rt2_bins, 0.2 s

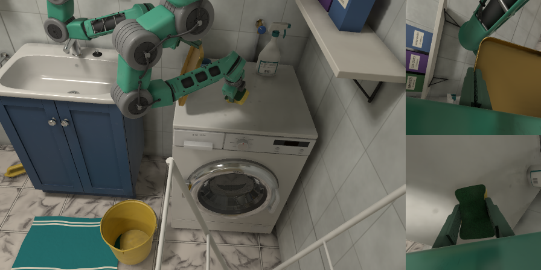R 307 -242 911, 47 16 -87, 84 22 50, 49. L 186 -139 1135, 38 -89 -26, -22 19 -96, 3. Base. Camera -584 -815 1667, 56 45 -69, 69 -72 8

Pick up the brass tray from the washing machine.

0 123 142 128 120 126 139 140 128 136 132 128 126 112 255 128 128 128
